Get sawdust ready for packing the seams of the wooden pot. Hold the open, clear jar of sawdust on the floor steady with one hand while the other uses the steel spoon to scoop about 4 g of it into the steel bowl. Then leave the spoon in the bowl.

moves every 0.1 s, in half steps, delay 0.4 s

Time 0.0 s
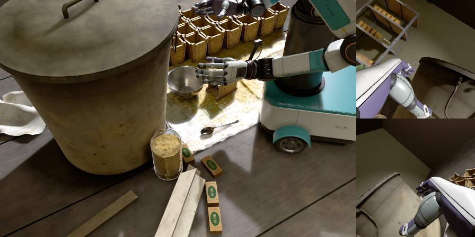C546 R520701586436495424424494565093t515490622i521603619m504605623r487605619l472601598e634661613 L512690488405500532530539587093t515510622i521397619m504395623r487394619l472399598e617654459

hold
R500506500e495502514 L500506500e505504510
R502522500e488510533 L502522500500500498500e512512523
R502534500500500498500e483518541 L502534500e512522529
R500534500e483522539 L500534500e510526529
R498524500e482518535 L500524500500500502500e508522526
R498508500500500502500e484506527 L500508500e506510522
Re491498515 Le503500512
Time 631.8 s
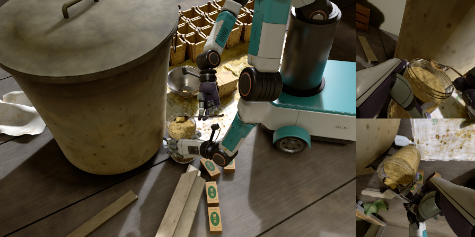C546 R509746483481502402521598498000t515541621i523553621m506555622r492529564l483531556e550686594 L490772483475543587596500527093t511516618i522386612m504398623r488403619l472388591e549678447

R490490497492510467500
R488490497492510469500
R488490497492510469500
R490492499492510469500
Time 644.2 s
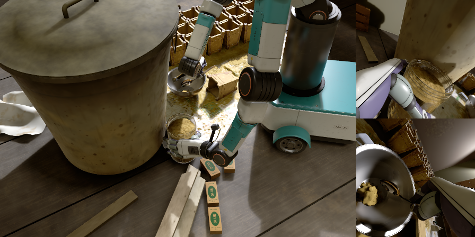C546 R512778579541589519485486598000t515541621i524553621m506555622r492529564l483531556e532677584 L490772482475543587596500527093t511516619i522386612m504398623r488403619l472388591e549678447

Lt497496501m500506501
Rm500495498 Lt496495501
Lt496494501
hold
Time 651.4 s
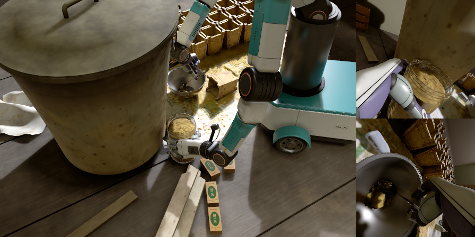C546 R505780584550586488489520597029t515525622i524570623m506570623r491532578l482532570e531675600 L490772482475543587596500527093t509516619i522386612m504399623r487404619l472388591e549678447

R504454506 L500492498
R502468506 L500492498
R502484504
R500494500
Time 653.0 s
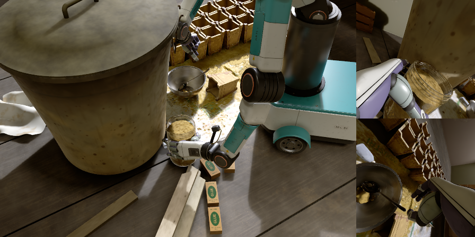C546 R506757587550586488489520597029t515525622i524570623m506570623r491532578l482532570e530667621 L490769479472540587595500530093t506515619i522386612m503400623r486403619l472388591e550676445

L489498481498494500500
L488498479498494500500
L488500479500494500500
L487500483500496500500
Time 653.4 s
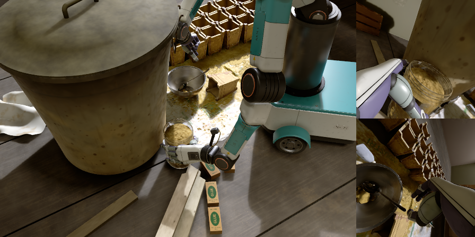C546 R506757587550586488489520597029t515525622i524570623m506570623r491532578l482532570e530667621 L487769473466540585593500538093t506515619i522386612m503399623r486404619l472388591e550677445

L489502485498496498500
L493504488
R500500500 L498506496
L500508500498500500500
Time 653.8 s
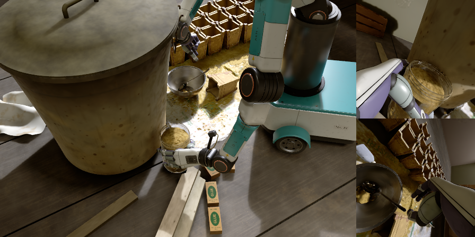C546 R506757587550586488489520597029t515525622i524570623m506570623r491532578l482532570e530667621 L484769469462540583591500542093t506515619i522386612m503399623r486404619l472388591e549677446

L502508500
hold
L500502500
hold
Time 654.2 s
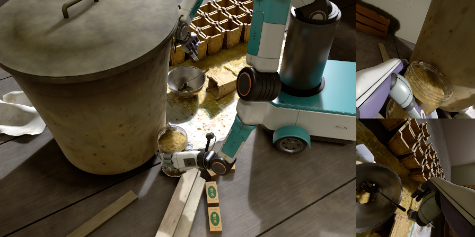C546 R506757587550586488489520597029t515525622i524570623m506570623r491532578l482532570e530667621 L482771466461542582590500543093t505515619i522386612m503399623r486404619l472388591e548678448

L500500500500500498500
hold
hold
L500502500t499500500m500501500r500501500
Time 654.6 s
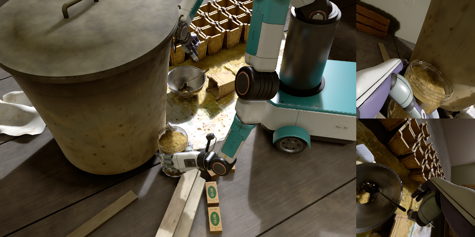C546 R506757587550586488489520597029t515525622i524570623m506570623r491532578l482532570e530667621 L483772466460542582590501543093t507516619i522386612m504400623r487404619l472388591e547679450

Lt499500500r500501500
Lt499500500m499500500r500499500
Lt500500499i500499499m500499500l500499499
Lt500500499i500498499r500499500
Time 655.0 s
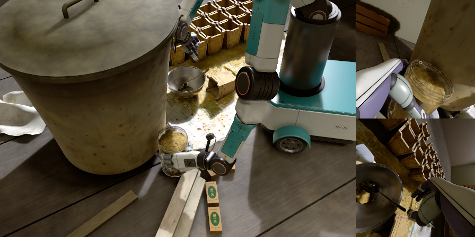C546 R506757587550586488489520597029t515525622i524570623m506570623r491532578l482532570e530667621 L483772466461542582590500543093t507515619i522386612m504400623r487404619l472388591e547679449

Lt499501499i500498498m500499500r500499500l500498498
Lt499503498i500496497m500497499r500498500l499497497
Lt502507496i500493494m500491496r500492500l499494494
Lt503509496i500490492m500485492r500486496l498493492
Lt505508495i500489491m500484490r500485493l498492491
Lt505507495m500486490r500481487l498494492
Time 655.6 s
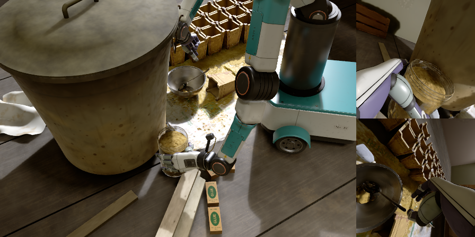C546 R506757587550586488489520597029t515525622i524570623m506570623r491532578l482532570e530667621 L483772466461543582590500543093t508518618i522384611m504398623r487402619l472387590e547679450

Lt504503496m500491493r500485489
Lt503501498r500491493l500499499
Lt502501498l500501502
Lt502500499i499501501l501502503
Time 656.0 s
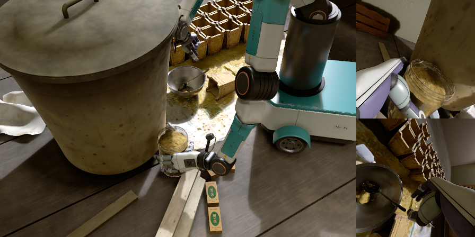C546 R506757587550586488489520597029t515525622i524570623m506570623r491532578l482532570e530667621 L483772466461543582590500543093t510528613i522373602m504383616r487388616l469379581e547679450

Li499502502l501502503
Li500503503l501502502
L502498500i500503503l501502502
L504498500t502501499i500503502l500501502
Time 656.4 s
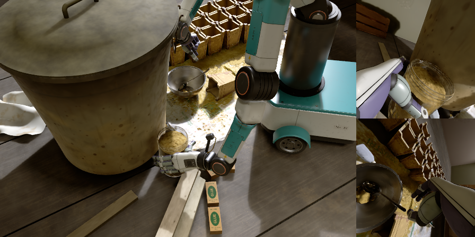C546 R506757587550586488489520597029t515525622i524570623m506570623r491532578l482532570e530667621 L483772466461543582590500543093t514532609i522370599m504374609r487374605l468377578e547679450

L506500498t501501499i500503502l501501502
L506498498
L509492489t500501500
L514482475
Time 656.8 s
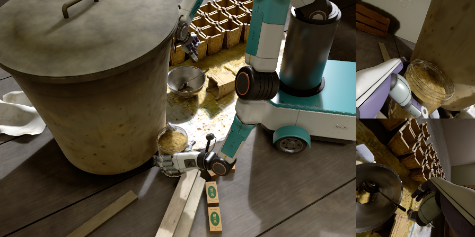C546 R506757587550586488488520597029t515525622i524570623m506570623r491532578l482532570e530667621 L483772466461542582590500543093t515531609i521373602m504374609r487374605l469379581e547679449

L522472464l500499499
L527462458
L535452453
L543446451
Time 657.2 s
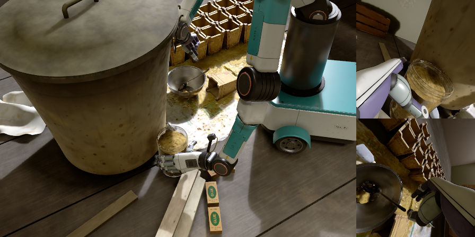C546 R506757587550586488489520597029t515525622i524570623m506570623r491532578l482532570e530667621 L484771465461543582590500543093t515531609i521375604m504374609r487374605l470381583e548678448

L541450457
L534458466
L522468476
L513478485
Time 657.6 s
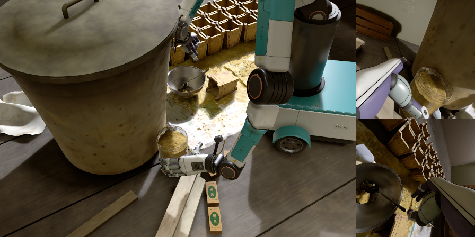C546 R506757587550586488489520597029t515525622i524570623m506570623r491532578l482532570e530667621 L490763456461543581590500543093t515532609i521375604m504374609r487374605l470380582e554670435

L508490493
R500498500
hold
hold
